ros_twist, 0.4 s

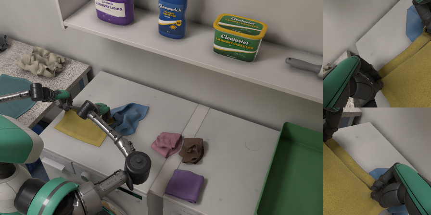R 570 -15 904, 3 1 -100, 98 20 3, 0, tips 15 39 124, 21 52 126, 2 50 125, -12 46 122, -27 48 109. L 565 166 904, 3 -1 -100, -99 13 -3, 0, tips 18 -45 122, 18 -60 126, 5 -52 124, -13 -49 122, -27 -52 109. Base. Camera -224 -719 2066, 62 30 -72, 44 -90 0

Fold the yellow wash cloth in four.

right_twist: {linear: {x: 0.000, y: 0.000, z: 0.000}, angular: {x: 0.00, y: 0.00, z: 0.00}}
right_gripper: {position: 0.000}
right_thumb: {thumb_x: 0.000, thumb_y: 0.000, thumb_z: 0.000}
right_index: {index_x: 0.000, index_y: 0.000, index_z: 0.000}
right_middle: {middle_x: 0.000, middle_y: 0.000, middle_z: 0.000}
right_ring: {ring_x: 0.000, ring_y: 0.000, ring_z: 0.000}
right_little: {little_x: 0.000, little_y: 0.000, little_z: 0.000}
left_twist: {linear: {x: -0.001, y: 0.000, z: 0.001}, angular: {x: 0.00, y: 0.00, z: 0.00}}
left_gripper: {position: 0.000}
left_thumb: {thumb_x: 0.002, thumb_y: -0.002, thumb_z: -0.002}
left_index: {index_x: -0.001, index_y: 0.003, index_z: -0.001}
left_middle: {middle_x: 0.001, middle_y: 0.004, middle_z: -0.002}
left_ring: {ring_x: 0.000, ring_y: 0.000, ring_z: 0.000}
left_little: {little_x: 0.000, little_y: 0.002, little_z: 0.000}
cmd_vel: {linear: {x: 0.000, y: 0.000}, angular: {z: 0.000}}
